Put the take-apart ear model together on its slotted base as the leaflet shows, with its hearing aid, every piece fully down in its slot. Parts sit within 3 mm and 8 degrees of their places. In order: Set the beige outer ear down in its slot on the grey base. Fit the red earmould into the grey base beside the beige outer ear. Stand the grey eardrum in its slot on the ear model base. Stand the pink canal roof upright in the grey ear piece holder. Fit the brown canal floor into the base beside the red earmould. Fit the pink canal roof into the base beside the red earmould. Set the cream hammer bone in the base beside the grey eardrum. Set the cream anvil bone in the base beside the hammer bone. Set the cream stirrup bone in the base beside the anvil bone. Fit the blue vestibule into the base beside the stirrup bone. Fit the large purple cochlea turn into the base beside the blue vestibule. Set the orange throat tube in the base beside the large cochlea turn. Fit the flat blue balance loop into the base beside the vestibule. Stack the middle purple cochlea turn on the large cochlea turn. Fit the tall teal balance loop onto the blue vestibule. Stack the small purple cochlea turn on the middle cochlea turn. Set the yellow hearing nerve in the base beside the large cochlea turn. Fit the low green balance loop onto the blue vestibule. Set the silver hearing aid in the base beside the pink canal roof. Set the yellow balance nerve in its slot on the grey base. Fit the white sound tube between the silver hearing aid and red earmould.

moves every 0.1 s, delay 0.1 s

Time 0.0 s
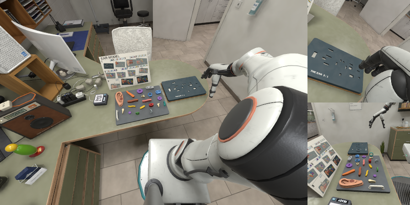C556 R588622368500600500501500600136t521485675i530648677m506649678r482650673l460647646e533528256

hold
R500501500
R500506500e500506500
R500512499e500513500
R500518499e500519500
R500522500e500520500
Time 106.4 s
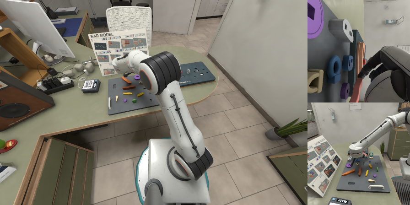C556 R511632385566564461559488580052t521515677i521615678m509562590r486559581l469559573e506545304

R495496496509507512500
R494496495510508514500
R493496495511508514500
R493496494512507514500
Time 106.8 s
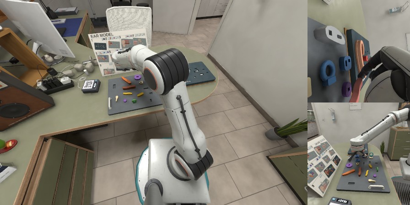C556 R508631384550579464568489572053t521515677i521615678m509564589r486560580l469559573e510540299

R494497494512507514500
R494496494512508514500
R493497494513508513500
R493497493514508512500
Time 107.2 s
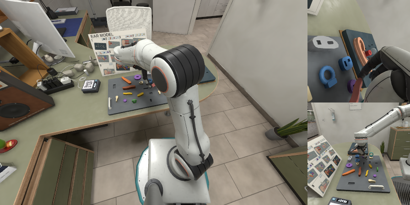C556 R504631383530592476578491562053t521515677i521615678m509564589r486560580l469559573e516535292

R493498492514508512500
R493498493513507512500
R493498493514507511500
R493498493514508510500
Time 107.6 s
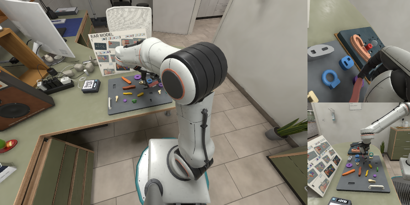C556 R499631381512599494586493551053t521515677i521615678m509564589r486560580l469559573e521530283

R492498492515508510500
R492499492515507509500
R492499492516507509500
R492500492516508508500
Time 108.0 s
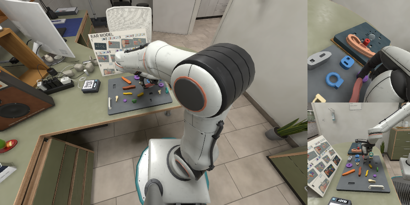C556 R494631379499599517592495539053t521515677i521615678m509564589r486560580l469559573e525527275

R492500492515508507500
R491501492516508507500
R491500493516507507500
R492501493515507506500
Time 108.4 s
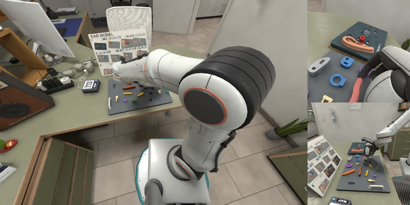C556 R489631377492589544597496525053t521515677i521615678m509564589r486560580l469559573e526526271

R493502495512506504500
R495503496509504503500
R497505497505502502500
R500505499502501501500
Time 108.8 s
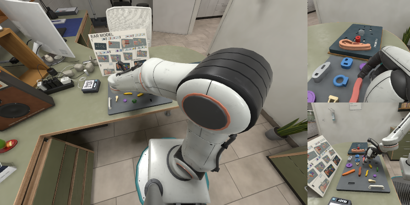C556 R487632376491582556598497519053t521515677i521615678m509564589r486560580l469559573e524526271

R501504500
hold
R501499499
hold
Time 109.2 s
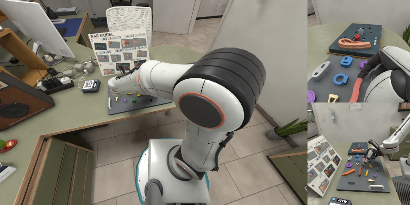C556 R487633376491582557598498518053t521515677i521615678m509564589r486560580l469559573e524527271

hold
R500501499501500500500
R500503499501501499500
R501504499501501499500
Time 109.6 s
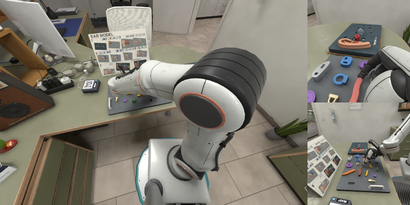C556 R487634376492581558598497518053t521515677i521615678m509564589r486560580l469559573e523527272

R501504500
R501505500
R501505500
R501504499
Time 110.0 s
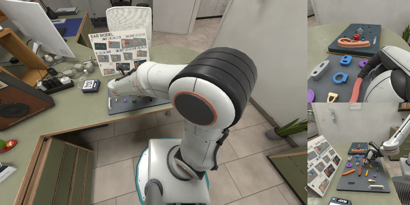C556 R487636376493581558598496517053t521515677i521615678m509564589r486560580l469559573e521527273

R501503499
R501502499
hold
hold
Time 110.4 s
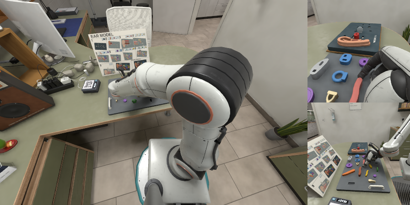C556 R487637376493581558598496517053t521515677i521615678m509564589r486560580l469559573e521527273

R501499500501500500500t500508500i500492500r500501499
R501498500t500503500i500497500
Rt500499500i500501500r500499500
Rt500499500i500501500r500499500
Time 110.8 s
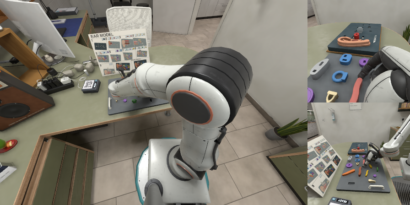C556 R487637376493580559598496517055t521514677i521616678m509564589r486560580l469559573e521527273

Rt500498500i500502500
Rt500498500i500502500
Rt500496500i500504500
Rt500497500i500505500m500499503r500499502l500499502
R501497500t500499500m500499508r500498506l501498505
R501492500m500499508r500499505l500498504
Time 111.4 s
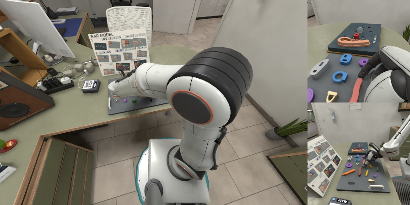C556 R487637376493580559598496517061t521510677i521622678m509563591r486559581l469558574e521527273

R501486499t500505500i500494500m500499513r500499511l501498510
R501481499500499500500t500510500i500489500l501498508
R499481500499497500500t500510500i500489500
R498482500497494500500t500510500i500488500
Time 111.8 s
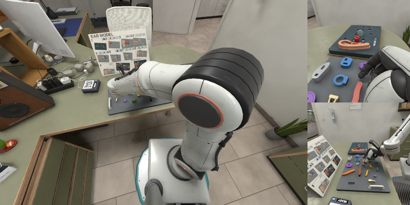C556 R487631376492580559598496519050t521517677i521614678m509562604r486557593l470555584e525526270

R496487501496491499500t500509500i500488500
R494493501495487498500t500509500i500487500
R492497502494484498500t500510500i500494500
R491498502494483498500t500500499
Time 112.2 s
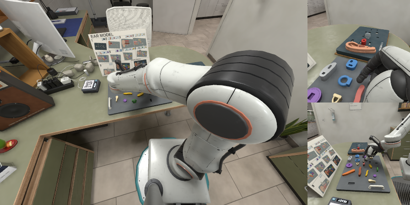C556 R483627377483585549593496538030t521529677i521599678m509562605r486558593l470555585e530525266

R491498501494483497500t501504499i501493499m500500499r500500499l500501499
R491498501495482497500t500502500i500498500m500500501r500500501l500501500
R491498502495483497500t500504500
R491498502495483496500t500504500l500500501
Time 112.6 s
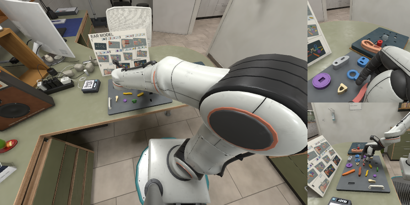C556 R479627377477590538581496558025t522532677i522596678m509561605r486558593l470556584e533524263

R489498502495482496500i500497499m499500499r500500499l501500500
R490498502495482496500t500501500i500499500m499500500r499500500
R490498502496483495500t500501500
R489498502496483495500
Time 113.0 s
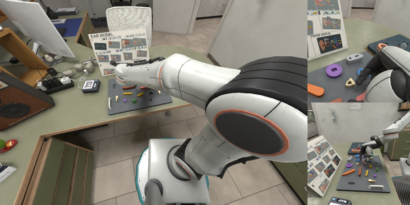C556 R474627377475594524563497577022t522535676i522596678m509561605r486557594l470556585e534524263

R489499501496483495500
R489498501497483494500
R489498501497483494500
R489499501497483494500
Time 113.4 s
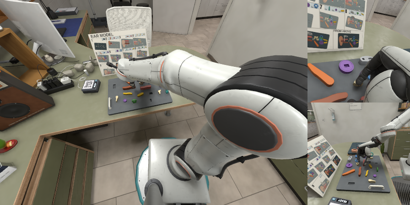C556 R468626377480597511538497593022t522535676i522597678m509561605r485557594l470556585e533525264

R489499502498483494500
R489499501499482494500
R488498501499482494500
R489499500499483494500
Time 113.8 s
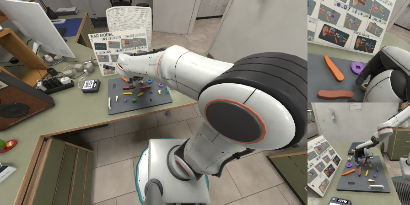C556 R463626378488599504512497599022t522535676i522597678m509561605r485557594l470556585e532525266

R489499500500484494500
R489499500500484495500
R490501500500485495500
R493505500501489496500
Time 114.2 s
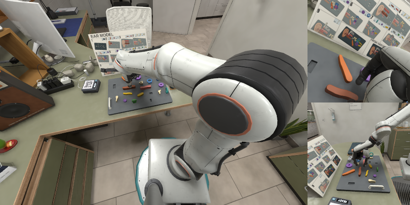C556 R459627378498600502487498599022t522535676i522597678m509561605r485557594l470556585e530525269

R495508499501493498500
R498509499500496500500
R500507499
hold
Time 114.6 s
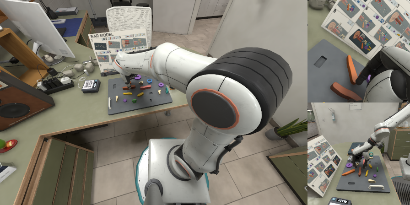C556 R457631378500600502480498598022t522535676i522597678m509561605r485557594l470556585e528526270

hold
Ri501500500
hold
Rt499504500i500494500
R501500500
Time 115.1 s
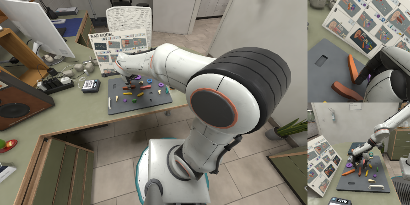C556 R457631378499600502480498598021t522536676i523596678m508561605r485557594l470556585e529526270

R501504500t500504500
R501509501500500499500t500504500i500497499
R501511501t500504500
R501510500t500501500i500496499m499500499r500500499
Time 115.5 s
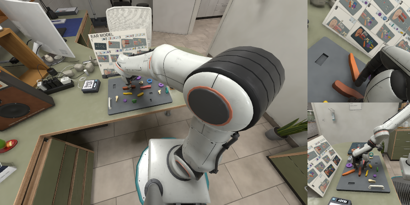C556 R457635378500600502480498598012t521542676i523590678m508561605r485557594l470556585e527526272

R501507500t500504499i501493499m499500497r500500497l500500498
R501504500t500503500i500497500m499501500r500499500l500499500
Ri501498501r500500501
R501500499t500502501i501499501
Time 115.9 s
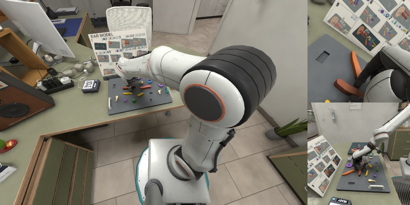C556 R457637379500600502480498598008t522545676i524586678m507562605r486557594l470555584e527526273

Rt500504500i501497500
Rt500504500i500495500
Rt500505500
Rt500503499i500497499
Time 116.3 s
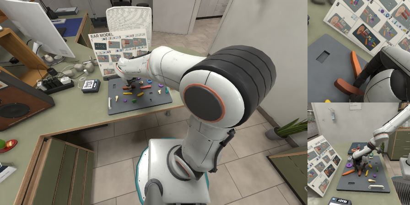C556 R457637379500600502480498598004t521548677i524584679m507562605r486557594l470555585e526526273

Rt501509497i501492496m501500496r500500496l501501497
R501497499t501514495i501487495l501501496
R501492499t501515495i501487495m501500495r500500496
R502485500t501514496m500500496r500500496l501501496
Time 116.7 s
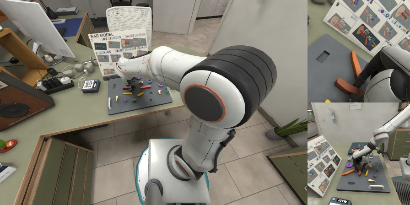C556 R457635378500600502480498598002t521549676i524583678m508563601r486557590l470556581e527526272

R503479500m501500496r500500496
R509475502m501500496r500501496l501501497
R518475505i501487496m500500496r500501496l500501497
R530480508m500500496r500501496l500501497
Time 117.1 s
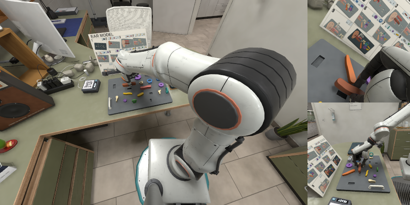C556 R461626380500600502480498598002t521549676i523583677m509563596r486558585l470557577e531525269

R541486511m500500496r500501496l500501497
R547492513m500500496r500501497l500501497
R551496514m500500496r500501497
R552499514
